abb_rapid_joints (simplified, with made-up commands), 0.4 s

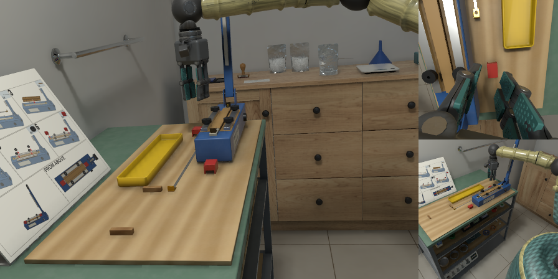R joints 119 32 63 73 116 87 -48, 893 -221 137, 0 1 -100, 99 -13 0, 32. Torso joints 423. Base. Camera 331 887 353, 42 -87 -28, -91 -41 -10
MoveAbsJ [118.6,32.1,63.1,73.3,116.2,87.0,-47.8], v10, fine, tool0;
g_MoveTo 32.4;
Set_torso [423.3];
Set_base [0.0,0.0,0.0];

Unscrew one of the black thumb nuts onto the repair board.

MoveAbsJ [123.4,32.1,58.3,76.1,119.9,86.0,-0.3], v80, fine, tool0;
